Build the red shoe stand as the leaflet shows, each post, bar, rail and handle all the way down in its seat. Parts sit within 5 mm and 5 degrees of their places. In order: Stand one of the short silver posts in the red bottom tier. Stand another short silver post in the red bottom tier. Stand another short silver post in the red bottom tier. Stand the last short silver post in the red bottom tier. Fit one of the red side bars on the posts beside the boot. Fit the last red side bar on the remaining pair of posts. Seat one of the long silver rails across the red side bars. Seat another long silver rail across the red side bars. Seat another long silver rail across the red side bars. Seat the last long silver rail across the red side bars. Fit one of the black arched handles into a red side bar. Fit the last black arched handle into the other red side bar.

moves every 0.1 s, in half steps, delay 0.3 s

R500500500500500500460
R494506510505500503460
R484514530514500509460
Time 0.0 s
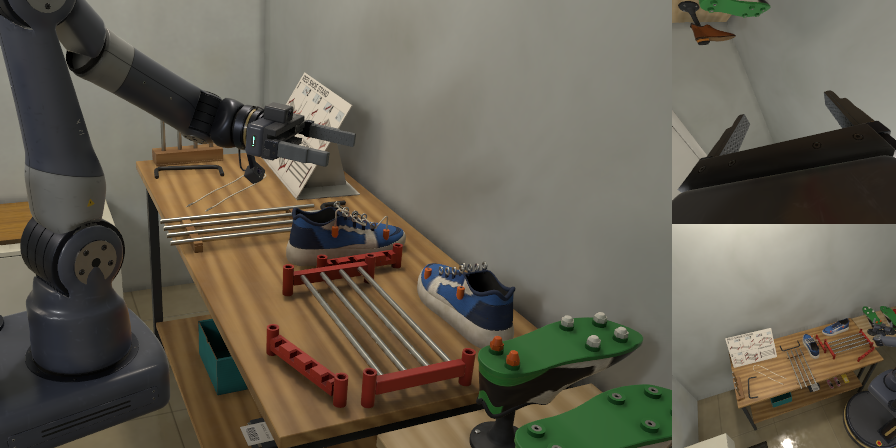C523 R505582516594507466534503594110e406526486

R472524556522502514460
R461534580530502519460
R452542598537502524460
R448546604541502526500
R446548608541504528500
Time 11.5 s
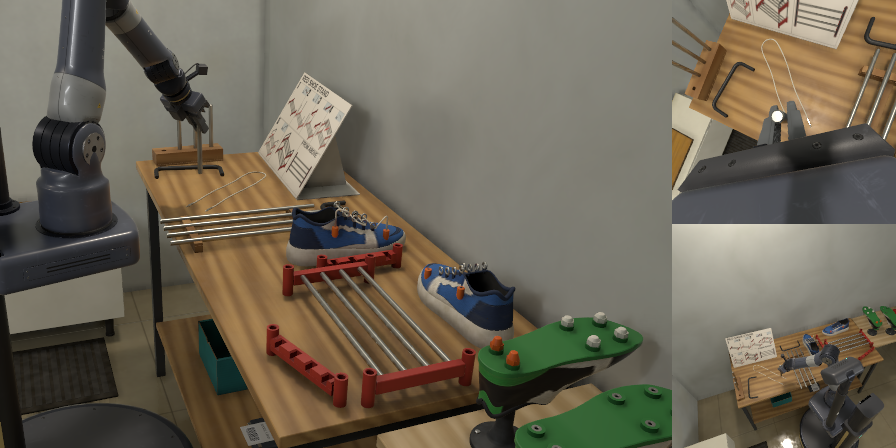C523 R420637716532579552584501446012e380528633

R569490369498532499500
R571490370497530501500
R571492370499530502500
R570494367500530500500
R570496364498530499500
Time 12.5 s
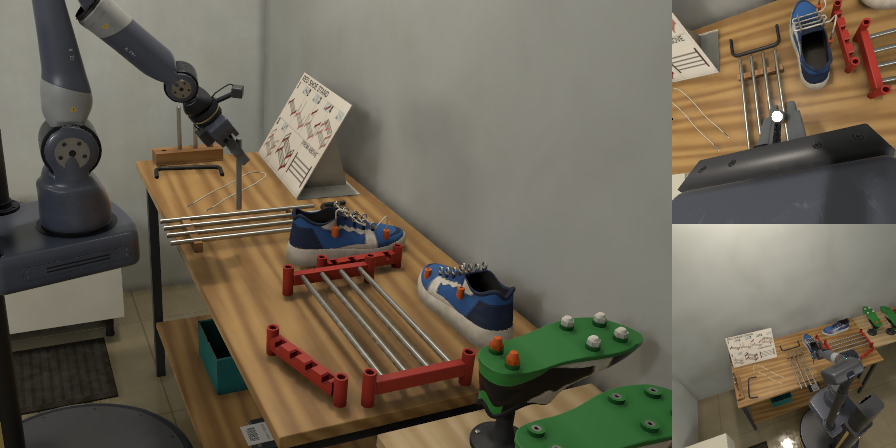C523 R456633647554579527543502410012e370525611

R570508364498530499500
R569506366498530499500
R567506365500532500500
R566506367500532500500
R566506367498530499500
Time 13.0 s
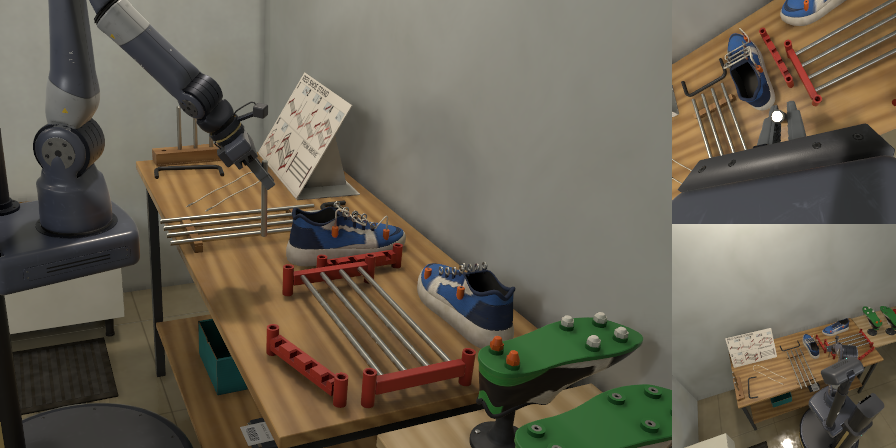C523 R474635612560579511517501401012e382526610

R567506365498530499500
R566506367498530499500
R566504367498530499500
R564504366500530500500
R563504367500530500500
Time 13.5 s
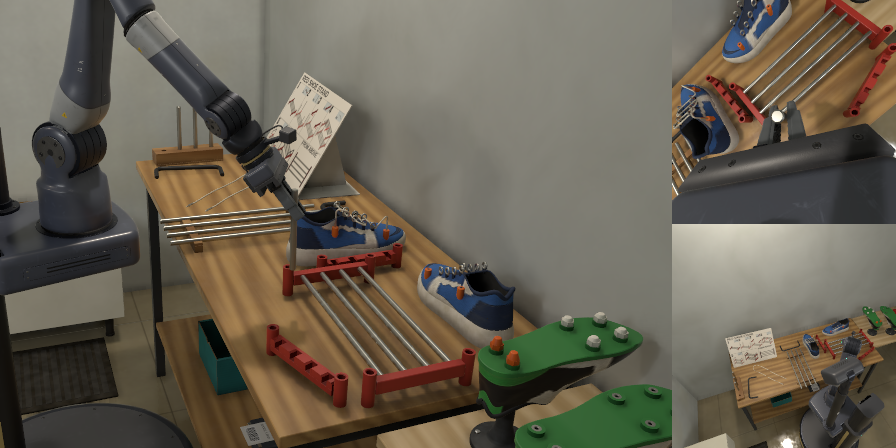C523 R492636576560579494489501401012e399531600

R563506367498530499500
R563506367498530499500
R564504366498530499500
R560504372498530499500
R555504384498528499500
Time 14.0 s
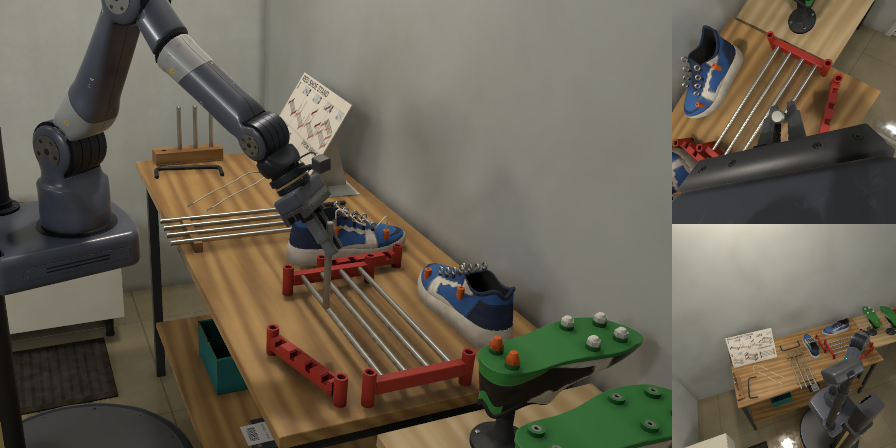C523 R508638541557580479463502407012e415541586

R541502410498520499500
R529502438498514499500
R514500469
R506498490
hold
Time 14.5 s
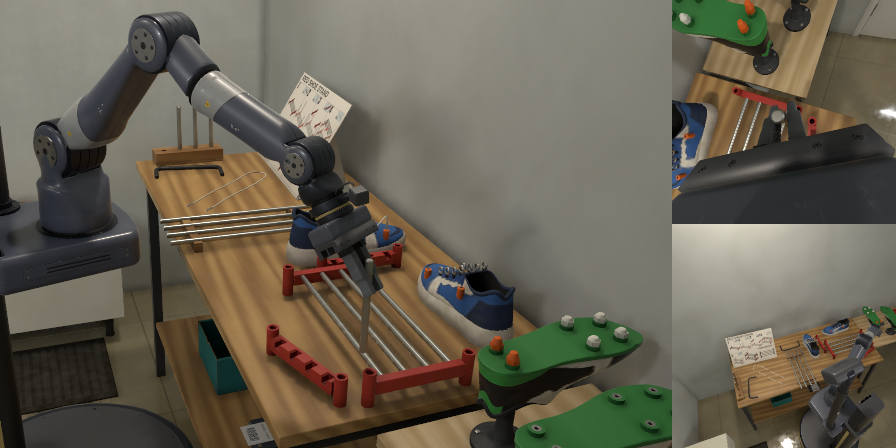C523 R523639510550580466442501419012e429558572

R499498502
R499502502
R499514497
R499528494
R499532497
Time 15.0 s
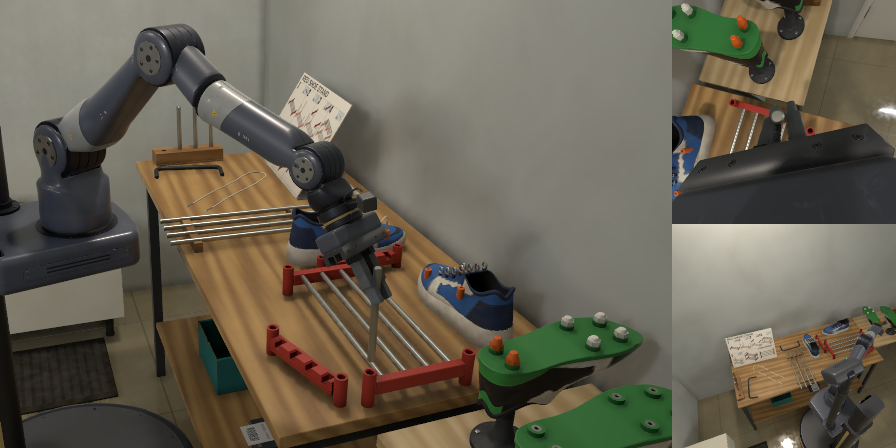C523 R525639506549579464439501421012e431561570

R499526502498500499500
R499512502
R499502502
hold
hold
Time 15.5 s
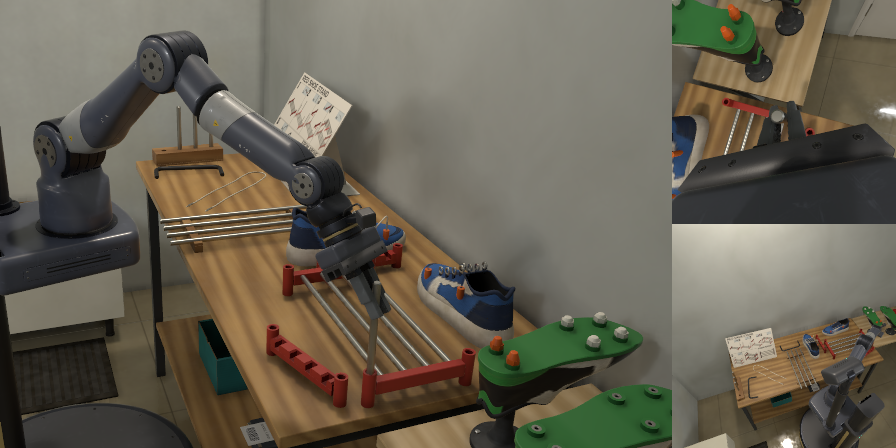C523 R525646505549579463439501421012e432564569

hold
hold
R498496503
R497496505
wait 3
R499514502
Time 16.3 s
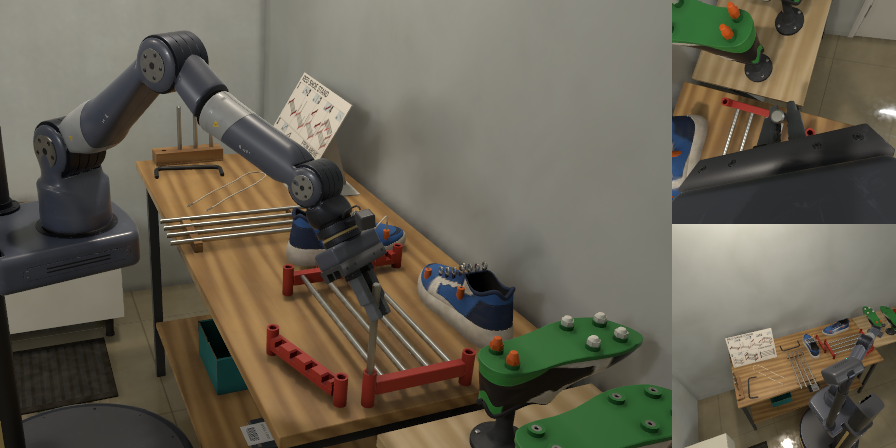C523 R525646505549579463439501421012e432564569

R499530502
R498534503
R498530503
R498518503
R498506503
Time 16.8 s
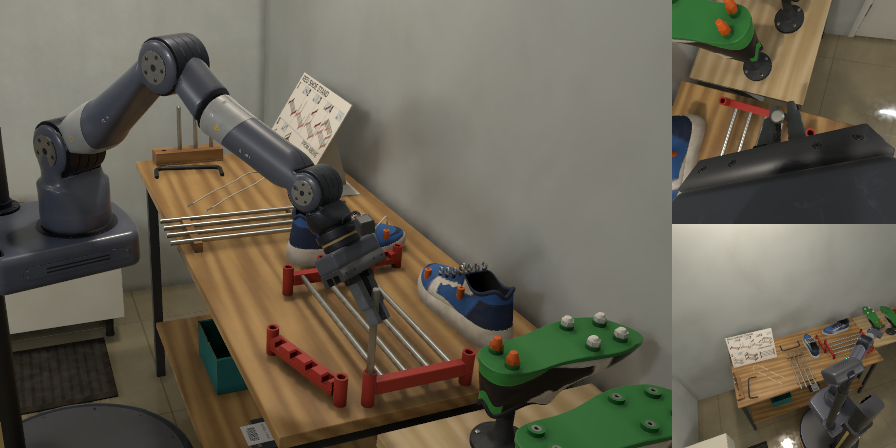C523 R525650505549579463439501421012e433565569

hold
hold
R498504503502500501522
R498500503
hold
hold
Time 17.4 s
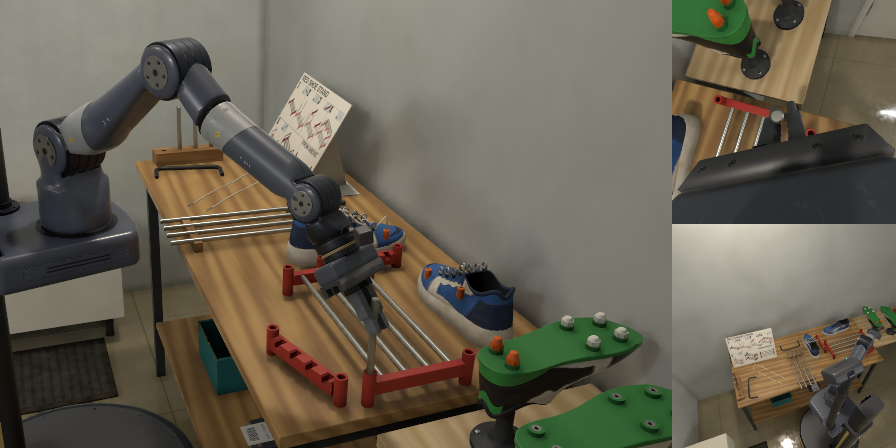C523 R525653505549578462439501421012e434566568

R498496499
hold
hold
hold
hold
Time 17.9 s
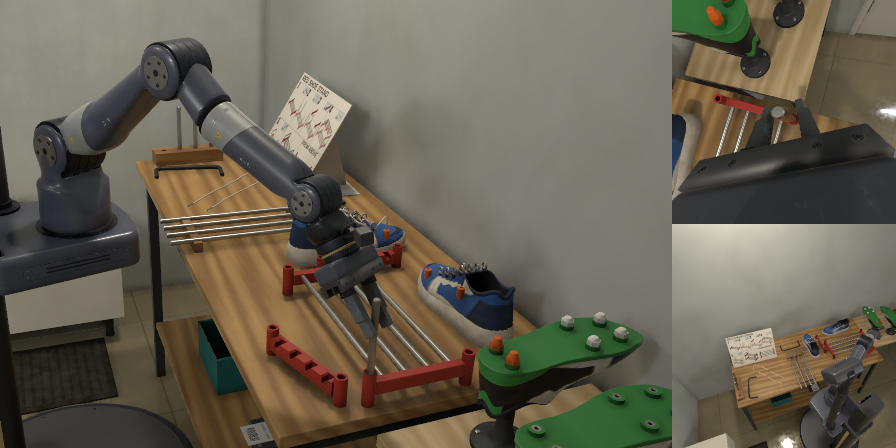C523 R525653506549579463439501421034e434566568

hold
R486478510
R474458524500500500508
R461446544500498500500
R452450562500492500500
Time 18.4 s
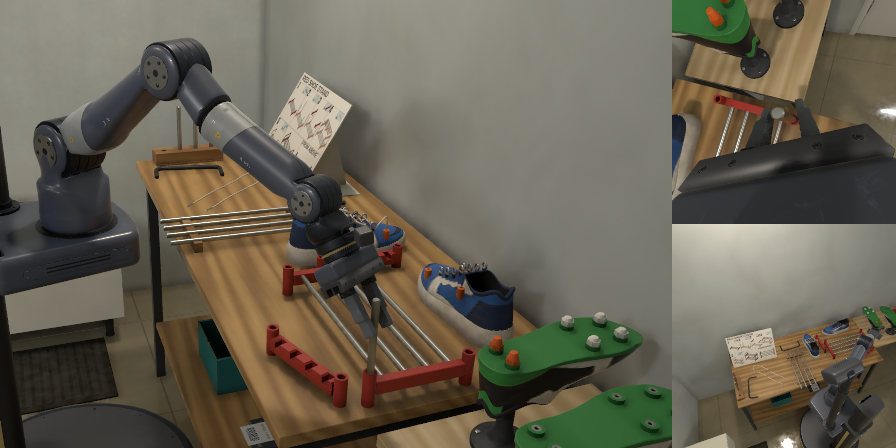C523 R525653506549579463439501421034e434566568

R448464588499484502500
R449482609501478503500
R450492622501474503500
R448494623501474503500
R448494623501474503500
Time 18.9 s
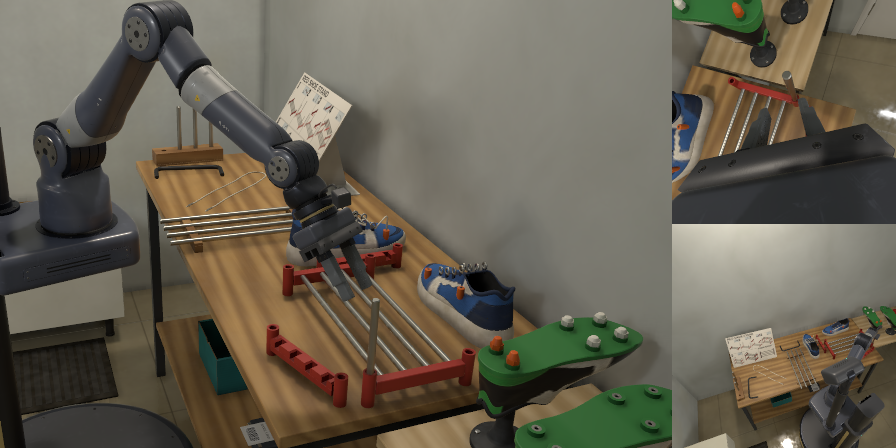C523 R515642519551579466444500417042e424550577

R448494623499472502500
R449494621500474500500
R448494623502474501500
R449494624501472503500
R449494624501472503500
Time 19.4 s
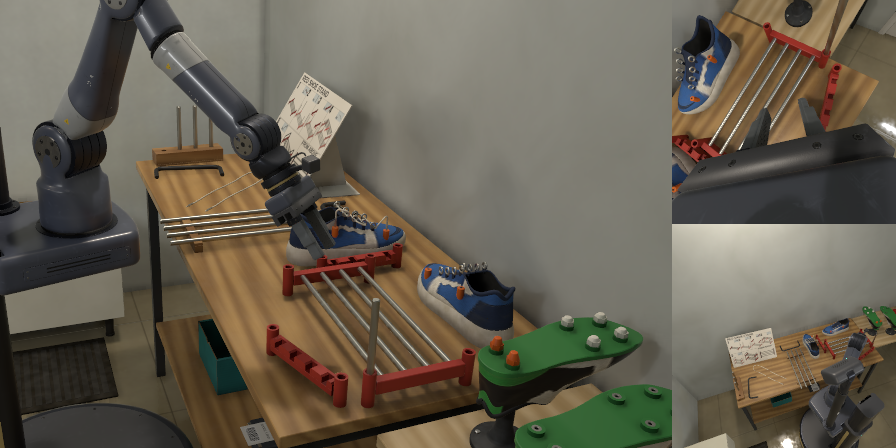C523 R501640552556580478465499406042e410537592

R449494621501474503500
R448494623501474503500
R448494626501472503500
R448494626502472501500
R449496624502474501500
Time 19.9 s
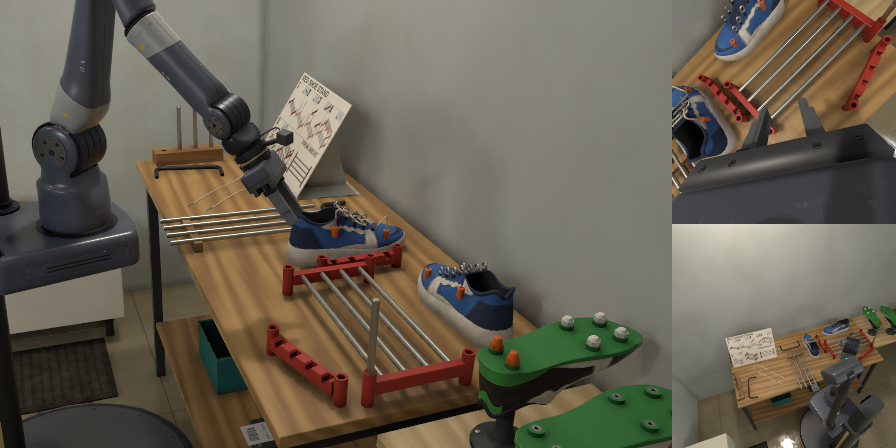C523 R486638584559580492489498401042e396529604

R448496626501474503500
R448496626501472503500
R447498627502472501500
R447500627502472501500
R446500629501472503500
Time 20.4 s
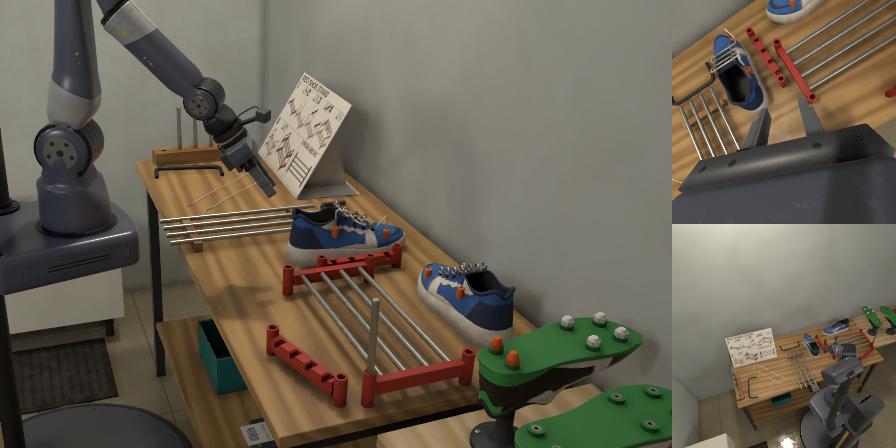C523 R472637617558581506513498401042e382526611

R446502629501474503500
R446504626501474503500
R445506628501472503500
R446506626502472501500
R447508625502474501500
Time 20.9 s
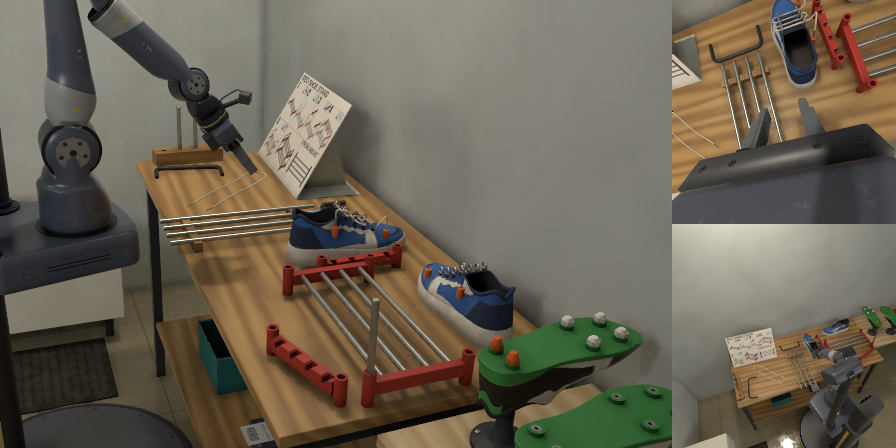C523 R457637651554582520537498407042e376525613

R447508625501474503500
R445508623501474503500
R444506625501472503500
R444506625501472503500
R444506625501472503500
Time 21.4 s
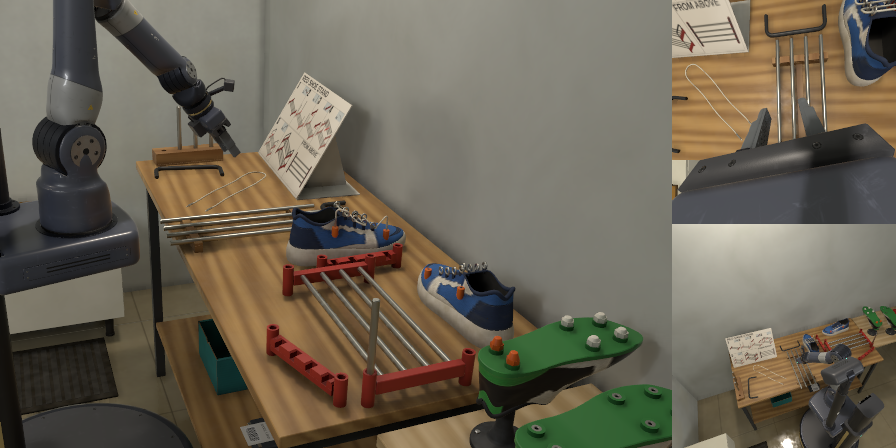C523 R442639684546583532559498419042e380526622

R444506621502474501500
R444506621502474501500
R445506623501472503500
R445506623501472503500
R446504615501474503500
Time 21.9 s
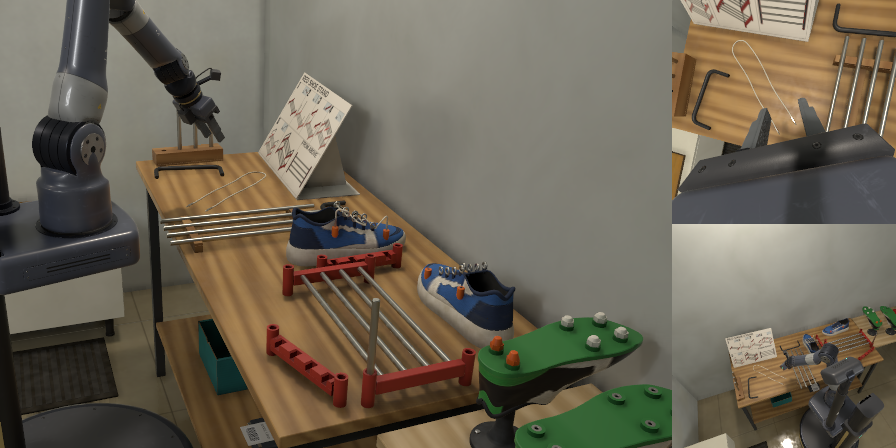C523 R426640716536584541577499436042e382530638

R450504603502478501500
R462502580502482501500
R476502554502488501500
R489500526502494501500
R496498507
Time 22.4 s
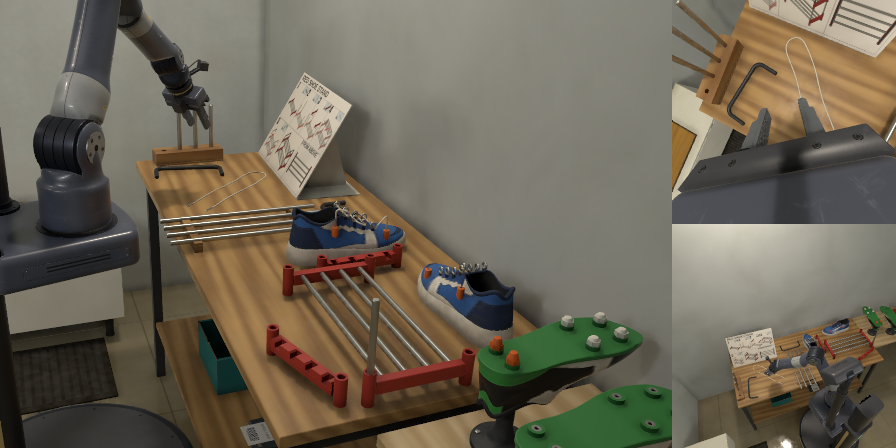C523 R411642747524584548590500456042e382538656

hold
hold
hold
hold
hold
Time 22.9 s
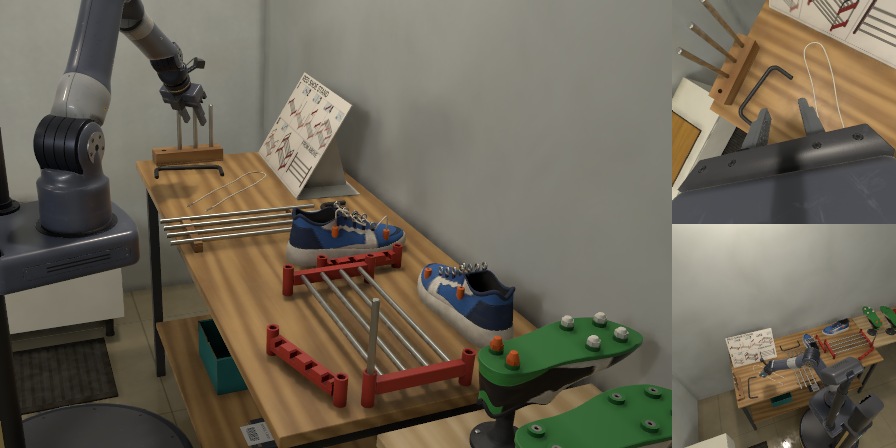C523 R408642755521584550592501461042e382541660

R503500495
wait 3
B500503500
B502512500
B504525500
B506539500
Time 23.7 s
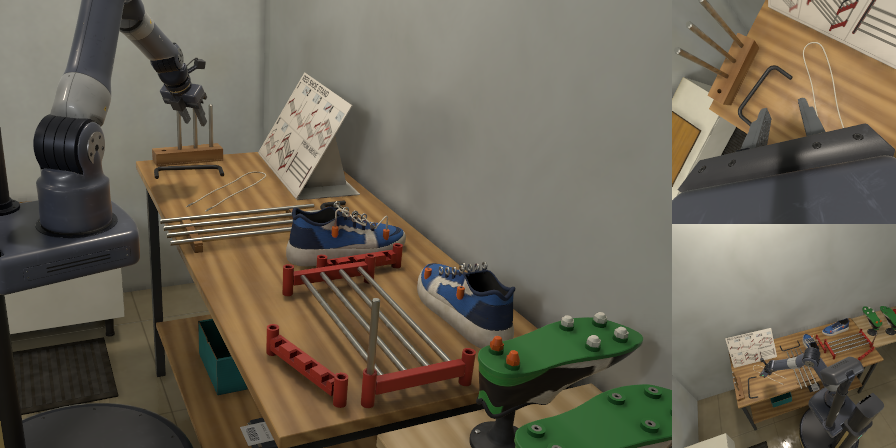C523 R408643754521584550592501461042e382541660

B507549500
B508556500
B508559499
B508560499
B508555500
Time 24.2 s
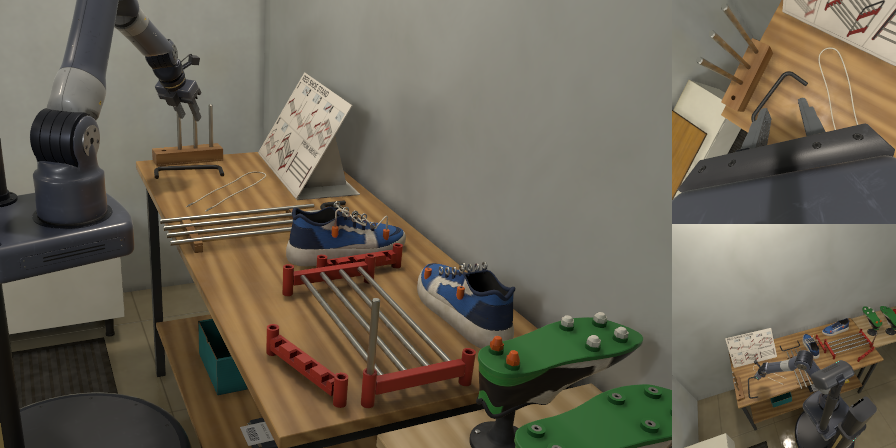C523 R401643768521584550592501461042e374541674

B507546500
B505534500
B503522500
hold
hold
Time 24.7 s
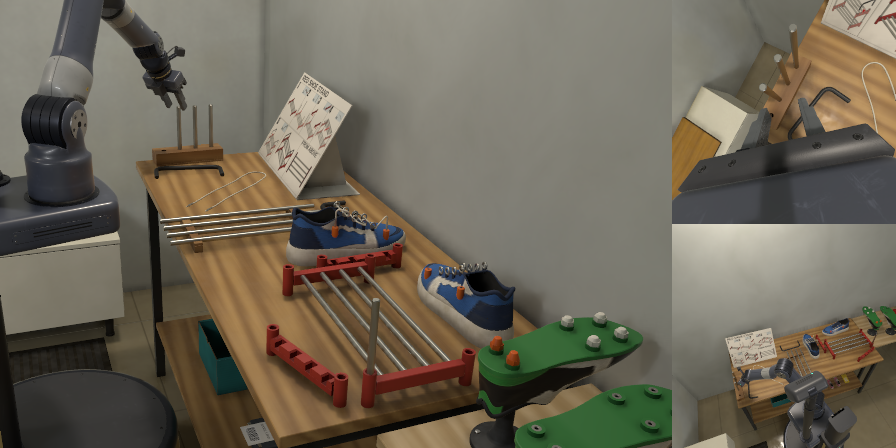C523 R386643795521584550592500461042e360541701

hold
hold
hold
hold
hold
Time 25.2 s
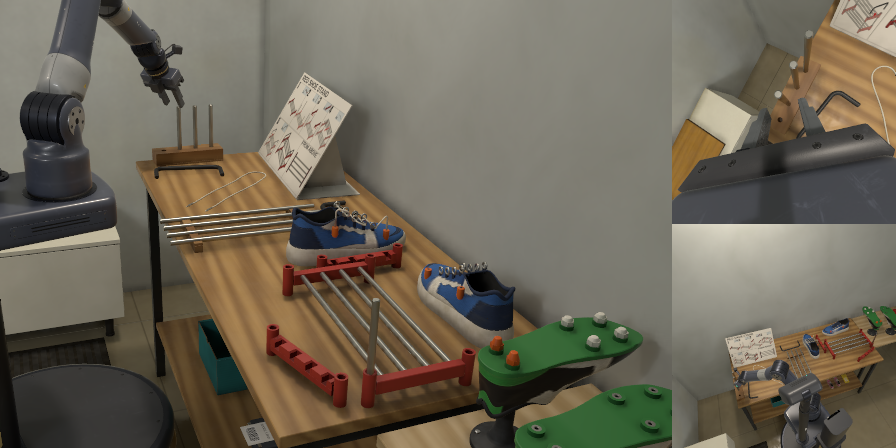C523 R384642800521584550592501460042e358540705

R501520506
R502542515500498500500
R507558528
R512560531
R512550526
